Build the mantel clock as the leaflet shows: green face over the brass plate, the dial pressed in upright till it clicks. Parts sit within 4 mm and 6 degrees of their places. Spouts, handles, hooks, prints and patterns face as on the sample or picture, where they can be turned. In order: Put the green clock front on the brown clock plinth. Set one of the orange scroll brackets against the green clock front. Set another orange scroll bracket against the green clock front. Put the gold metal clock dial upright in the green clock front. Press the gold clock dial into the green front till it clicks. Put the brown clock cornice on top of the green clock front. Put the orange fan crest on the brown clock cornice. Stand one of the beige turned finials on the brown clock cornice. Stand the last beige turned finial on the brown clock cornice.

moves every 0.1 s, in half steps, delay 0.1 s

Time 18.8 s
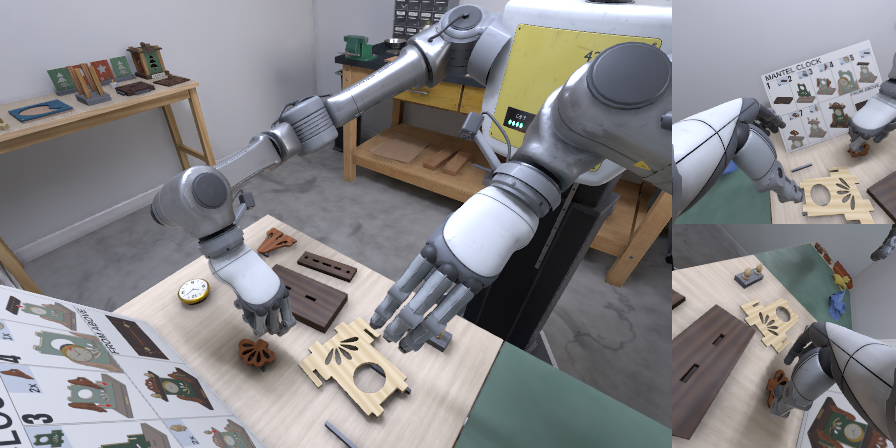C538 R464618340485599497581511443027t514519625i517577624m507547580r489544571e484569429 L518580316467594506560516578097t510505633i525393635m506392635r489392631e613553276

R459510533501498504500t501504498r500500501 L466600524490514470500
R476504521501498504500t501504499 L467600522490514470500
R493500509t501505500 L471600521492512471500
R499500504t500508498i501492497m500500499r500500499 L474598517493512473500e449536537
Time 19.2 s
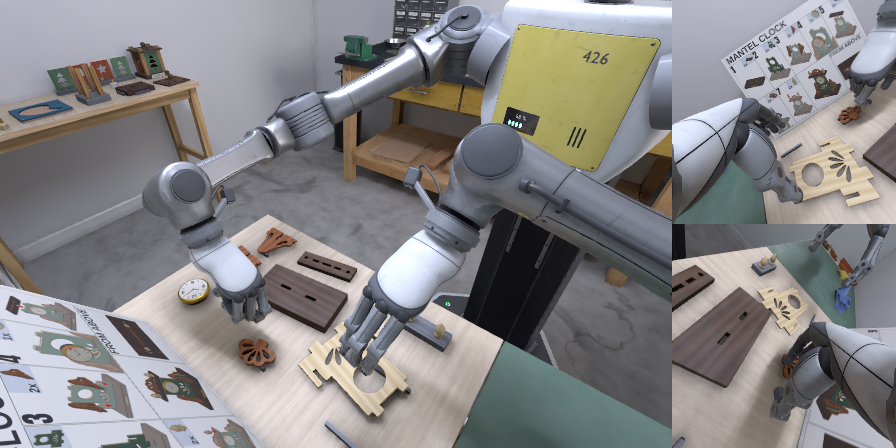C538 R456621346483598498582513444024t515522623i517576624m507547581r489544572e483568431 L512602320490600500571507570097t509506633i525393635m506392635r489392631e600558282

Rt501517496i503483494m500500496r500500497 L479586514494510477500e461536533
Rt500501500i500501500m500500499r500499500 L485572512494508483500e469530528
Rm500500501 L494548506497504491500e483522519
L499528503499502496500
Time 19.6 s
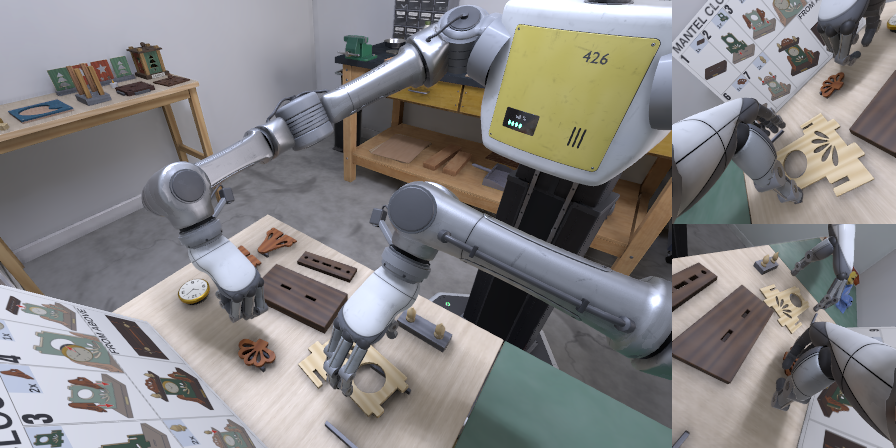C538 R455621346482598498582513444010t517531621i518569622m507547578r489543570e483568431 L508620323506600496576498565097t509506633i525393635m506392635r489392631e594564288

R504496501 L501510502
L503502501
hold
hold
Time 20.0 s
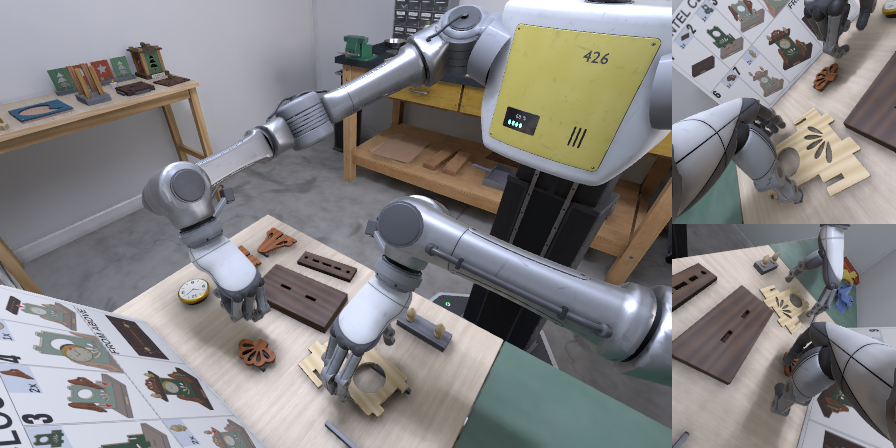C538 R456621346482598498582513444019t516526622i517575623m507547580r489543571e483568431 L508622323507600496576498565097t509506633i525393635m506392635r489392631e594565288

hold
hold
L503496501
R504498499 L504496501
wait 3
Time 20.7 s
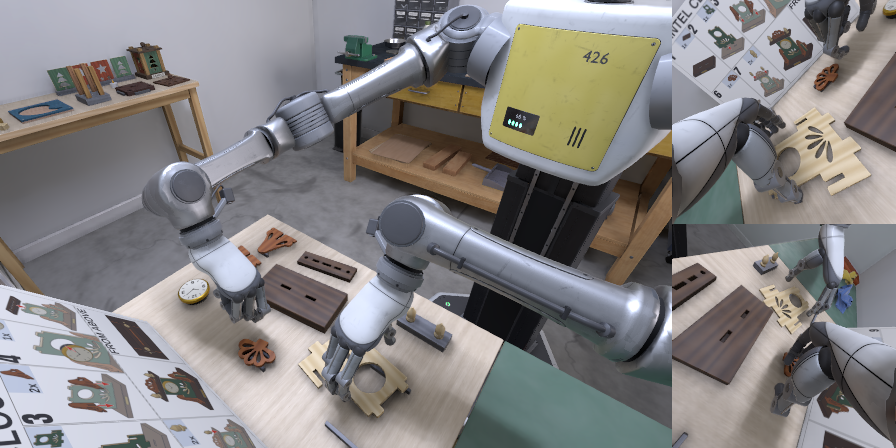C538 R456621346482598498582513444019t516526622i517575623m507547580r489543571e483568431 L508622323507600496576498565097t509506633i525393635m506392635r489392631e594565288

L503500501
L503504501
L502510499
L501514497502500499500
L504518499
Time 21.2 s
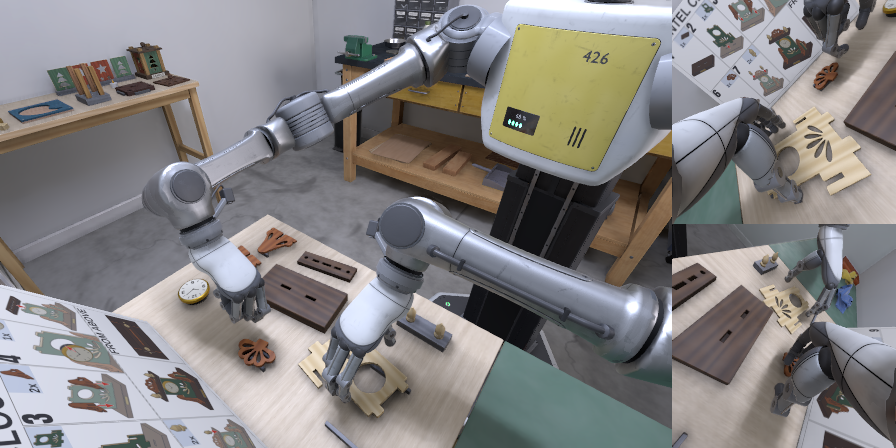C538 R456621346482598498582513444019t516526622i517575623m507547580r489543571e483568431 L508623323507600496576498565097t509506633i525393635m506392635r489392631e594566288

L506520498
L504518499
L502514499
L502510499
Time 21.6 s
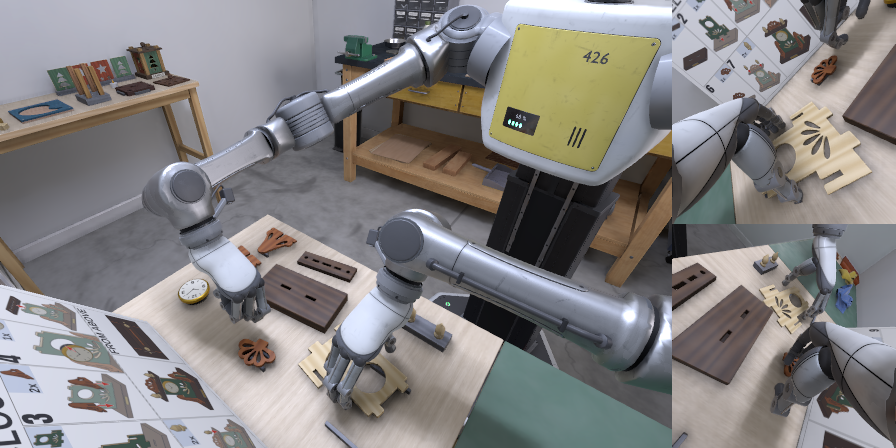C538 R456621346482598498582513444019t516526622i517575623m507547580r489543571e483568431 L508627322507600497576497565097t509506633i525393635m506392635r489392631e595568288

L504508499
L504504501
R504496501 L503502501
hold
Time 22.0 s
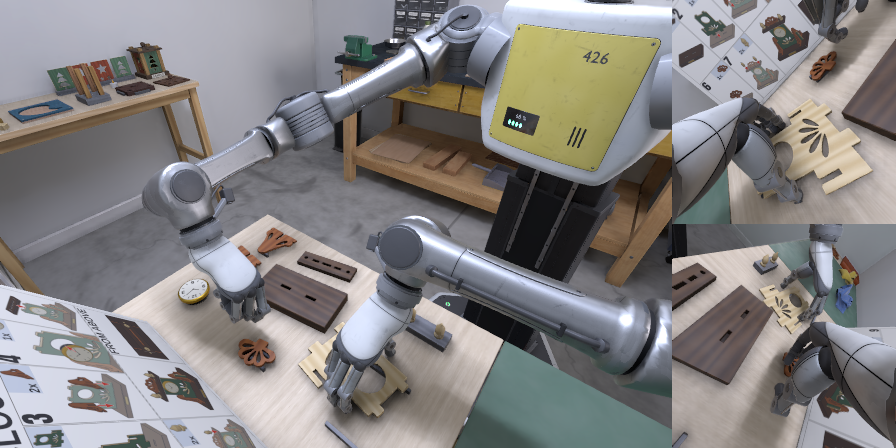C538 R456621346482598498582513444019t516526622i517575623m507547580r489543571e483568431 L509629322507600497576497565097t509506633i525393635m506392635r489392631e595568288

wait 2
L503500501t501496500i500504500m500503500r500504500
R503498501 Lt501492500i500508500m500507500r500507500
Lt502490500i500510500m500510500r500510500
L503498501t502490500i500511500m500511500r500510500
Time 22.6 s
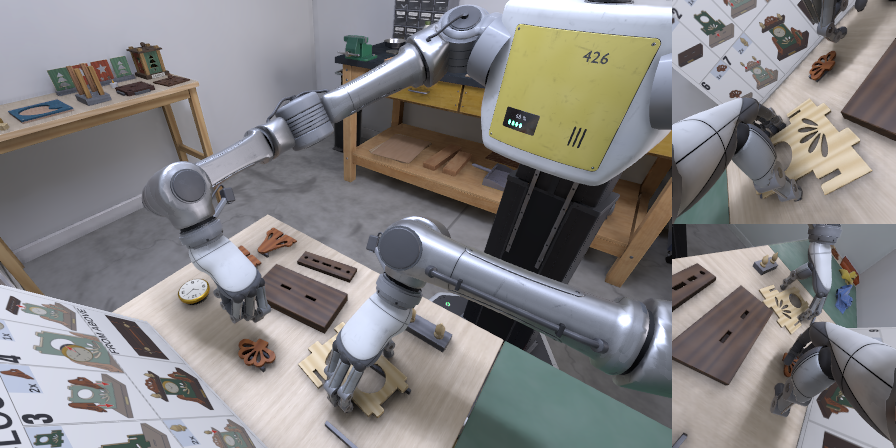C538 R456621346482598498582513444019t516526622i517575623m507547580r489543571e483568431 L508630322507600497576497565086t510500634i525398635m506396635r489397631e595569288

Lt500498500i500501500m500506500r500505500
Lt500490501i500503501m500499500r500501500
Lt501482501i500507501m500501500r500501500
L502498499t501476500i500511501m500502500r500502500
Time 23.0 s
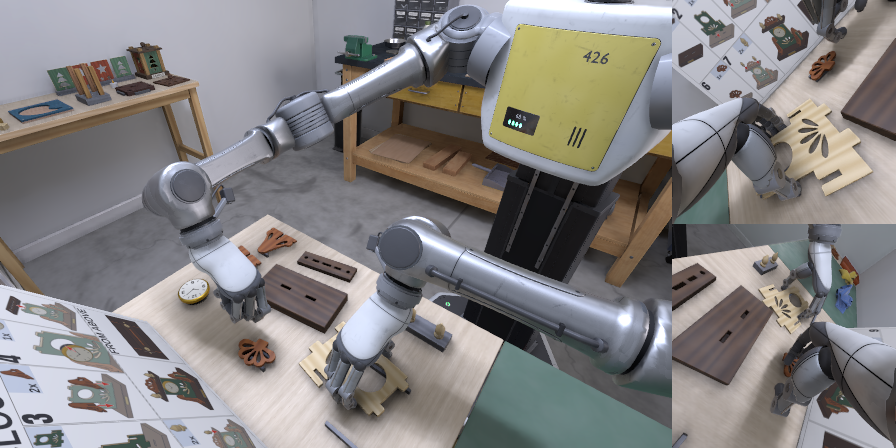C538 R456621346482598498582513444019t516526622i517575623m507547580r489543571e483568431 L509629322507600497576497565081t511498634i525401635m506400635r489400631e595569288

Lt501479500m500505500
Lt501479500
Lt501480500
R506494504500496500500 L503496501t501479500
R511492509501490502500 L503492501t501479500
R518488515503482501500 L503486501502496499500t501480500
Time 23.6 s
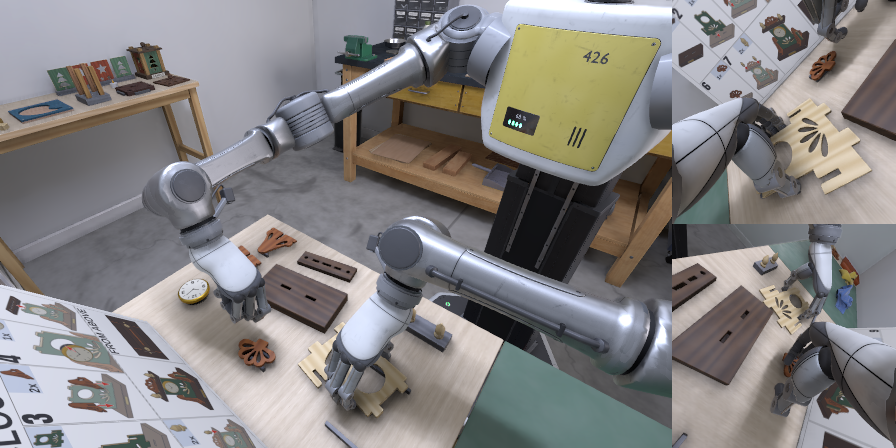C538 R456620346482598497583513446019t516526622i517575623m507547580r489543571e483568432 L509629322507600497576497565080t511497634i525401636m506400635r489400631e595568288

R524482519503476503500 L503480503506492498500t501480499i499512500
R527476524503468503500 L503478508509486497500t501480499
R533476527503464503500e498496501 L504478511513480495500t501480500
R533476527503462503500e499498496 L505480513516474492500t501479500r500504501
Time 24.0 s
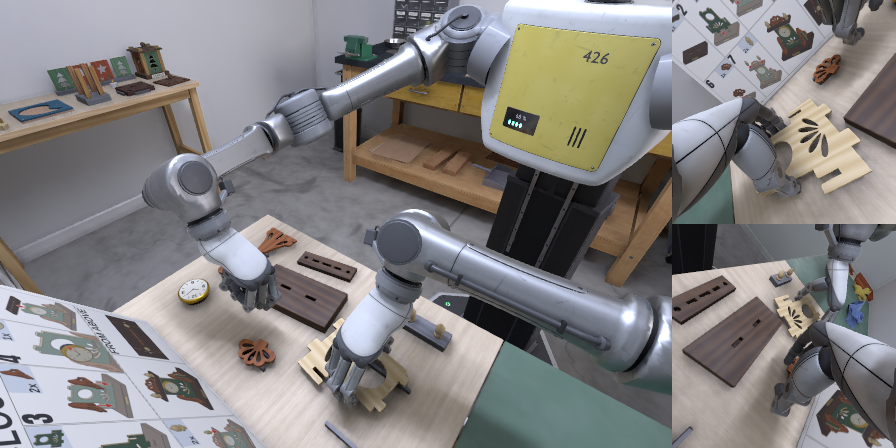C538 R461617350480598496591517463019t516526622i517575623m507547580r489543571e482567434 L509626323509600502571492570080t511497634i525401635m506400635r489400631e594567289

R532476525506462504500 L505482513520472491500t501479500
R529476524506460504500 L505482515522470490500t501479500
R529476522506460504500 L506482513522470490500t501479500r500503500e490516514
R529476522506462504500 L506482513523470492500t500479500e490516514
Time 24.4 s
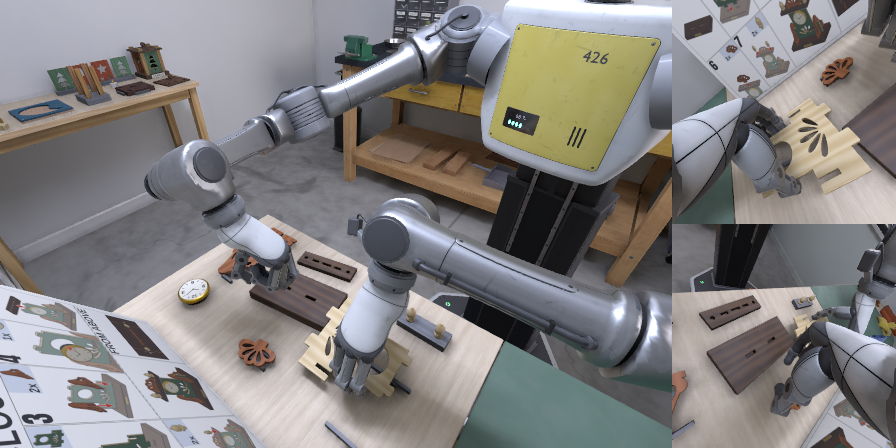C538 R466612355479597493597520490019t516526622i517575623m507547580r489543571e481565435 L510622327513597519554477581080t511497634i525401635m506400635r489400632e591569291

R529474522504462505500 L506482513523470492500t500479500
R527476522504462505500e491472499 L506484511522470490500t500479500
R526476521506462504500e487454498 L506484513523472488500t500479500e488498508
R526476519506462506500e486448496 L508484512523472488500t500479500e492486501
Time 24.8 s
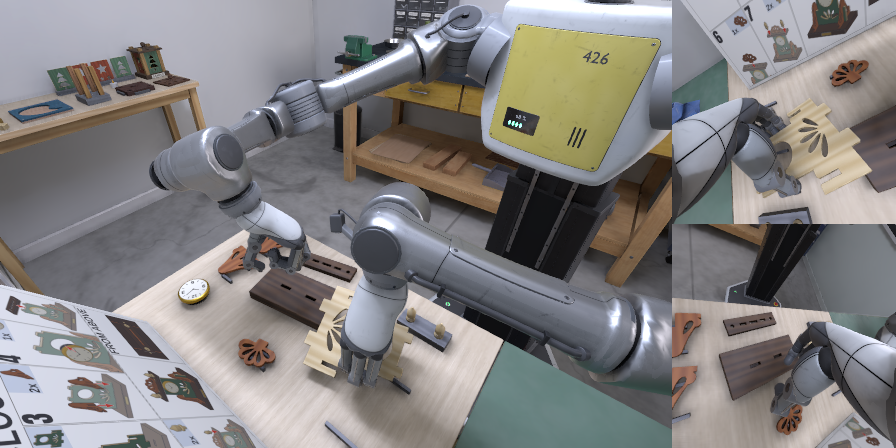C538 R472608359477597489596524517019t516526622i517575623m507547580r489543571e479559437 L511619330513592537534461585080t511497634i525401635m506400635r489400631e590570293

R526476519506462506500e488450496 L508482510524472490500t500479500e492480496
R527476516504462505500e490448495 L507484508524472490500t500479500e494480496
R525474517504462505500e492446494 L505484509523472488500t500479499e494482496
R523474517506462504500e494450494 L508484510523474488500t500479499e495484498
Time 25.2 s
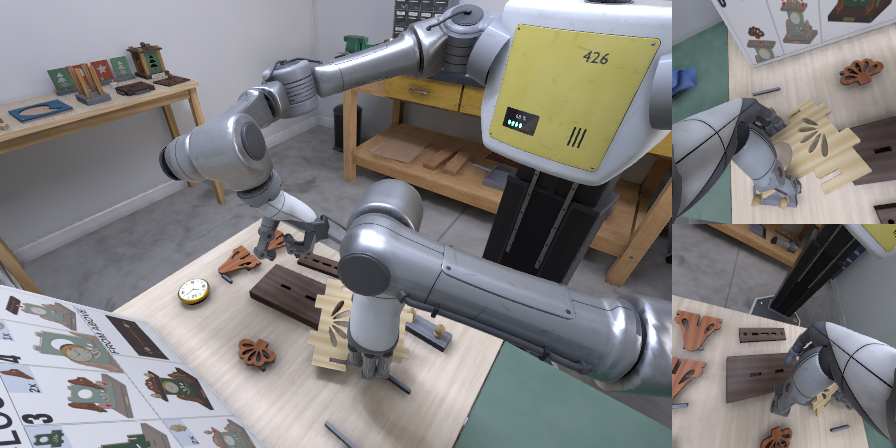C538 R477603362476596486586528543019t516526622i517576623m507547580r489543571e476548438 L511615333511583555513444582080t511497634i525401635m506400635r489400631e589566292

R525476517506462504500e495452491 L508484510525474487500t500479499e499494498
R525476517505462507500e497452492 L506484511525474487500t500480500e499494498
R527476516505462507500e499448492 L506486511524474485500t500480500e496498501
R525476517506464506500e501450489 L506486513524474485500t500480500e499504503
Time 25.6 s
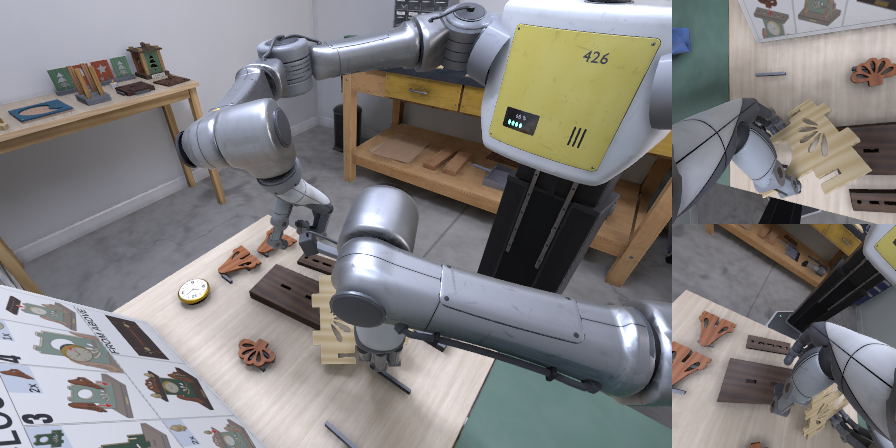C538 R481598366476595482569530566019t516526622i517575623m507547580r489543571e475538438 L512612336506571570492430571080t511497634i525401635m506400635r489400631e589565291

R524476515506464506500e502448489 L506486513524474485500t500479500e501510504
R524476515506462506500e503456490 L507486514524474485500t500479500e501506502
R524474515505462507500e503454490 L505486515524474485500t500480500e503506501
R525476517506462506500e506452492 L505488515524474485500t500480500e501512504
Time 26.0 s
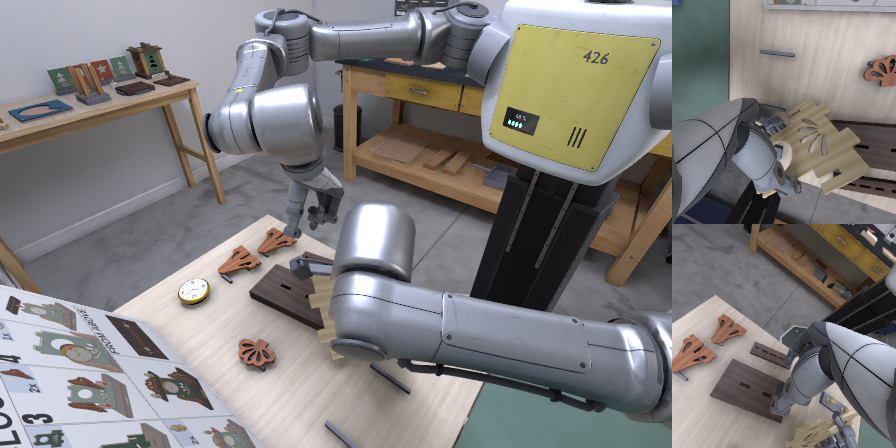C538 R486594369477595479547530583019t516526622i517576623m507547580r489543571e475527437 L513609339499557582471421555080t511497634i525401635m506400635r489400631e590566291

R527476518506462506500e506458492 L506488517524476483500t500480499
R527476518506462506500e507464489 L505488520524476483500t500480499
R527474518506464506500e508454493 L503486520524476483500t500480500
R527474518506464506500e509458490 L503488522523476481500t500480500
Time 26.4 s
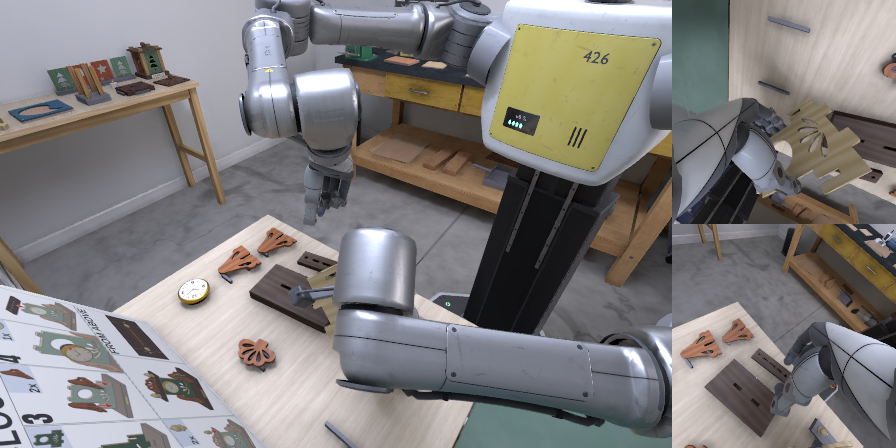C538 R491589372478595477522528594019t516526622i517576623m507547580r489543571e477517436 L513606343489543589454418534080t511497634i525401635m506400635r489400631e591571292

R530474519506462506500e509460495 L504488524523476481500t500480500
R530476519507462508500e512454492 L501488527523474481500t500479500
R531476521507464508500e514452491 L501488527523474481500t500480500
R532474520506464506500e513460494 L502488529523476479500t500480500
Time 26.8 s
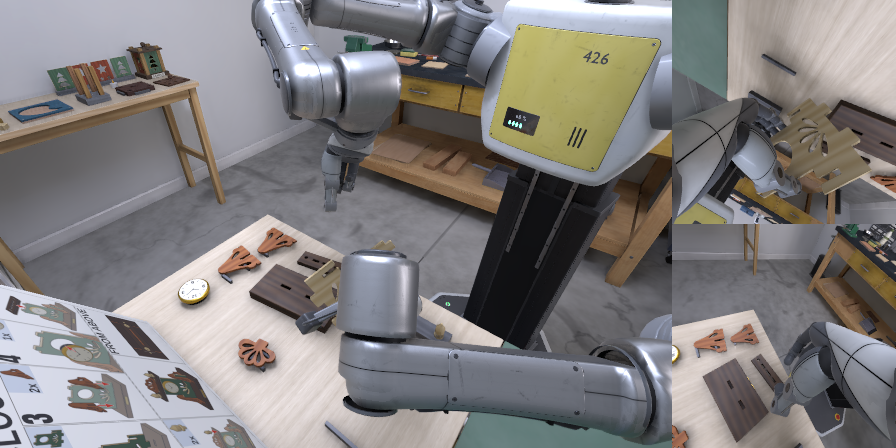C538 R497584376479595475494524597019t516526622i517576623m507547580r489543571e479507435 L512603348478531592438422511080t511497634i525401635m506400635r489400631e593577294

R532474520506464506500e509468497 L500488532521476480500t500480500
R534476524507462508500e515456495 L497488535521476480500t500480500
R534476526509462507500e519450493 L496490537520476478500t500480500
R533476522508466506500 L497490539520476478500t500480500
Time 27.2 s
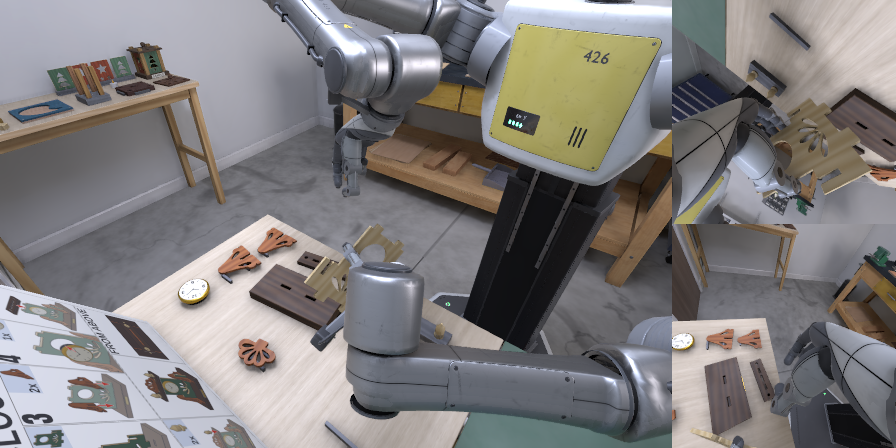C538 R503579380481595474467519592019t516526622i517576623m507547580r489543571e482498435 L511601354465521591427432488080t511497634i525401635m506400635r489400631e594583298

R530478519506474504500 L496488544520476478500t500480500
R522484514503482503500 L495488546519476476500t500480500
R514490510503488503500 L491490548517476477500t500480500
R506496504503494501500 L490490552517474477500t500480499
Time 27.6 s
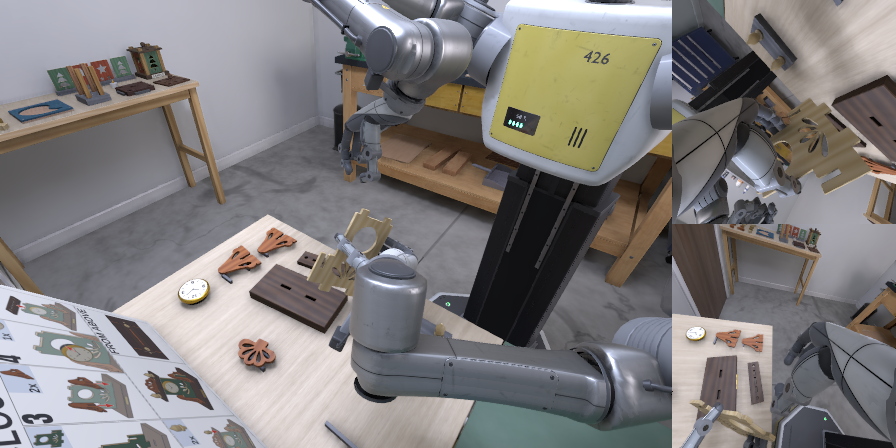C538 R508576384483595474451515586019t516526622i517575623m507547580r489543571e484494434 L509598363453516587421448467080t511497634i525401635m506400635r489400631e595590302

R503498503 L491490554516474478500t500480499
L492492551514478478500t500480500
L492492545511482482500t500480500
L496494531508488487500t500480500
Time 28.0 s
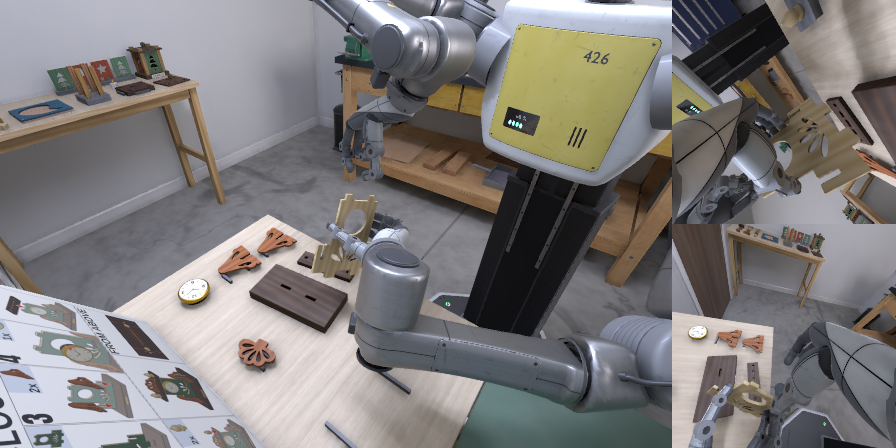C538 R509576384483595475449514585019t516526622i517576623m507547580r489543571e484494434 L506597373441516579422466448080t511497634i525401635m506400635r489400631e596595306

L498496518506492494500t500480500
L501498508t500480500
Lt500480500
L503498501t500480500
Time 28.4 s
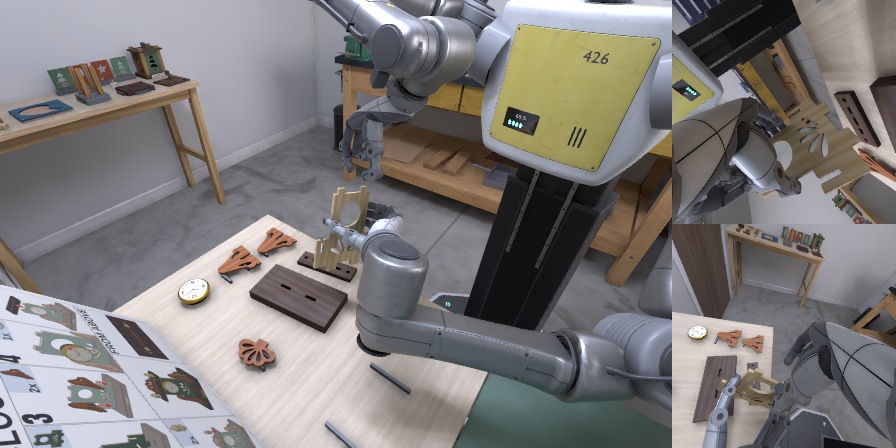C538 R508576384483595475449514585019t516526622i517576623m507547580r489543571e484494434 L505596376438516576423471443080t511497634i525401635m506400635r489400631e596597307

Lt500480500
Rt500502500i500499500 Lt500480500
R502502499t501505500i500496500 Lt499480500
R502506499t501505500 Lt499480500
R499512498t501505500i501495500 Lt499480500
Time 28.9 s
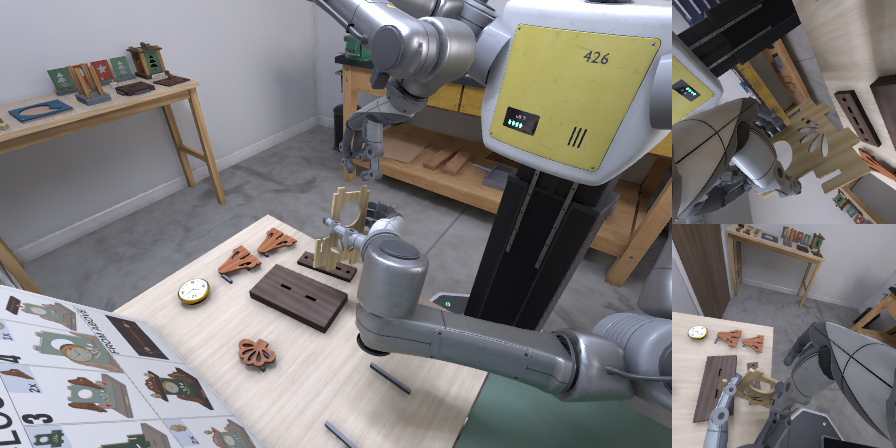C538 R508576384483595475449514585014t516530622i518573623m507547580r489543571e484495434 L505596376438516577423471443080t511497634i525401635m506400635r489400631e596597307

R499516496t501505500i501495500 Lt499480499
R496522495t501505500 Lt499480499i499512501
R498524494501500502500t501505500i500496500 Lt499480499
R498526494t501505500i500496500 Lt499480500
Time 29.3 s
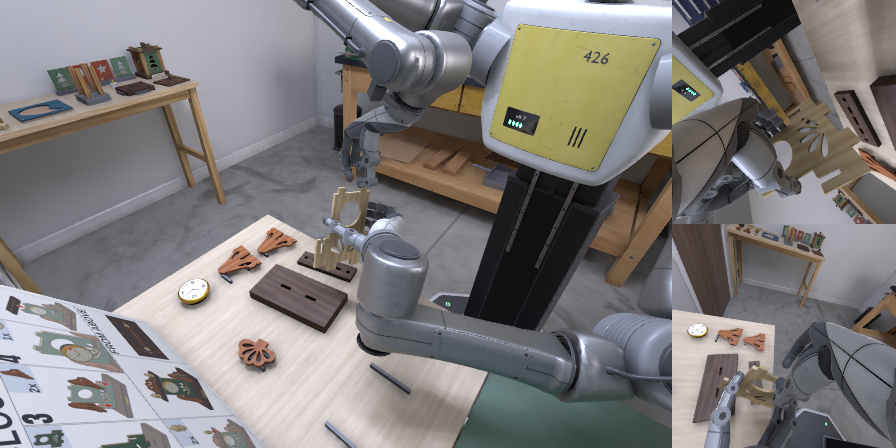C538 R507581383482595475450513585006t517536622i518568623m507547580r489543571e483498432 L505597376438516577423471443080t511497634i525401635m506400635r489400631e596597307

R498524494t501505500i500496500 Lt499480500
R499520496t501505500i501495500 Lt499480500
R499516498t501505500i501495500 Lt499480499
R499510498t501505500i501495500 Lt499480499
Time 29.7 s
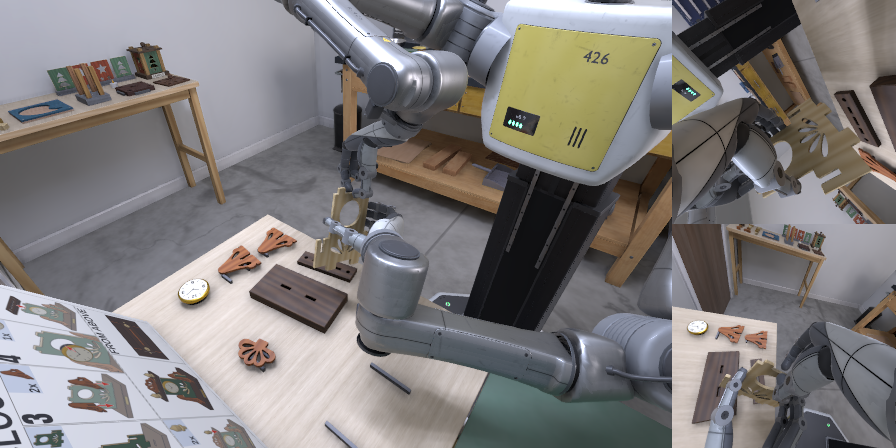C538 R507585382482595475449513585000t518541622i519562624m507547580r489543571e483501430 L505597376438516577423471443080t511497634i525401636m506400635r489400631e596597307

R499506498t500499500i500495500 Lt499480499
R502502499t500504498i500496498 Lt499480500
Rt501514494i502488493m500500497r500501498 Lt499480500
Rt503524489i504481487r500500497 Lt499480500
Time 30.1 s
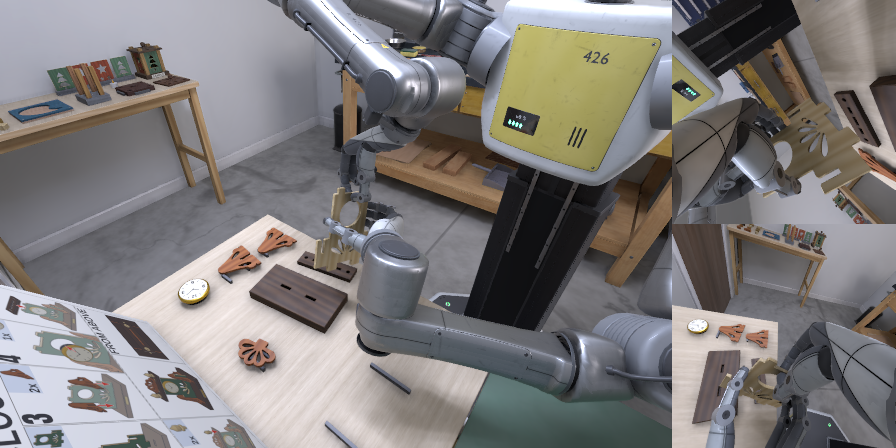C538 R506586381482595475449513585000t518543622i519560623m507547579r489543571e482501430 L505597376438516577423471444080t511497634i525401636m506400635r489400631e596597307

Rt503524488i505479486m500500496r500500497 Lt499480499r501503500
Rt503524488i505478486m500500497r500500497 Lt499485500i499509500m500504500
Rt503524488m500500497r500500497 Lt500495500i500503500m500501500r500501500
Rt503524488m500500497r500500497 L501498502t500501500i500499500m500499500r499500500
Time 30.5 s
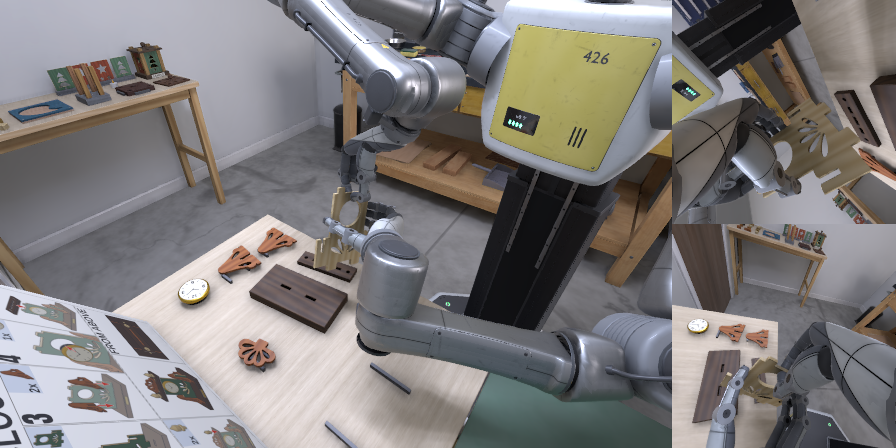C538 R506586381482595475449513585000t519544622i519559623m507547575r489543567e482501430 L505597376438516577423471444081t511497634i525400635m507400636r489400631e596597307

Rt503524488m500500497r500500497 L503498501r499499500
Rt503524487m500500497r500501497 Li500499500m500499500r500499500
Rt503524487m500500497r500501497 L504498499t500501500i500499500m500499500r500498500
Rt503524487m500500497r500501497 Lt500502500i500497500m500497500r500497500
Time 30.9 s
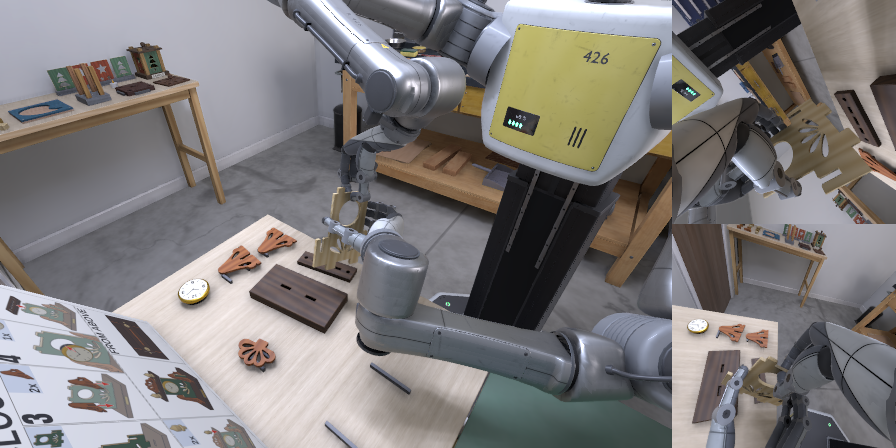C538 R506586382482595475449513585000t519544622i519560623m507547571r489544563e482501430 L505596376438516577423471444084t511499634i525399635m507398636r489398631e596597307

Rt503524487m500501497r500501498 Lt499507500i500494500m500494500r500493500
Rt503524487 Lt499508500i500493500m500492500r500493500
Rt503524487r500502499 L504498499m500495500
Rt503524487m500501499 L506498498
